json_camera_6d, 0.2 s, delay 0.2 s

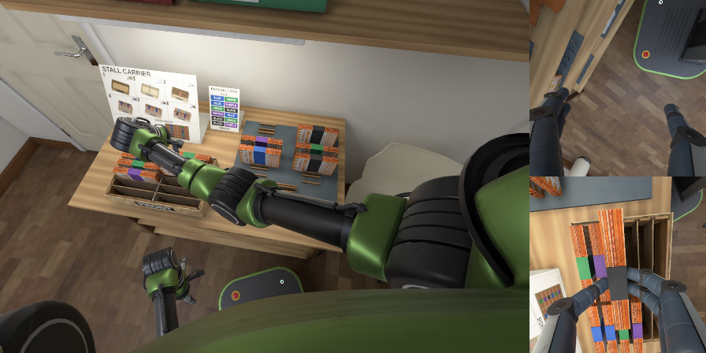R -322 -59 833, 8 49 87, -17 87 -47, 20, tips 0 -19 145, 12 19 146, -12 18 147. L -278 375 840, -6 32 95, 35 90 -28, 126, tips 0 75 145, 12 -74 147, -12 -74 147. Base. Head -15 62. Camera 904, 0 -47 -89
{"right": {"position": [-0.322, -0.059, 0.833], "rotation": [0.982, 0.110, -0.155, -0.171, 0.865, -0.471], "gripper": 0.020, "thumb": [0.000, -0.019, 0.145], "index": [0.012, 0.019, 0.146], "middle": [-0.012, 0.018, 0.147]}, "left": {"position": [-0.278, 0.375, 0.840], "rotation": [0.935, -0.314, 0.168, 0.350, 0.895, -0.275], "gripper": 0.126, "thumb": [0.000, 0.075, 0.145], "index": [0.012, -0.074, 0.147], "middle": [-0.012, -0.074, 0.147]}, "base": [0.000, 0.000, 0.000], "head": [-0.263, 1.085]}

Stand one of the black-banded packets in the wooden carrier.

{"right": {"position": [-0.322, -0.047, 0.855], "rotation": [0.985, 0.132, -0.115, -0.171, 0.870, -0.463], "gripper": 0.005, "thumb": [0.000, -0.009, 0.142], "index": [0.012, 0.010, 0.143], "middle": [-0.012, 0.010, 0.144]}, "left": {"position": [-0.278, 0.375, 0.840], "rotation": [0.935, -0.314, 0.168, 0.350, 0.895, -0.275], "gripper": 0.126, "thumb": [0.000, 0.075, 0.145], "index": [0.012, -0.074, 0.147], "middle": [-0.012, -0.074, 0.147]}, "base": [0.000, 0.000, 0.000], "head": [-0.263, 1.085]}
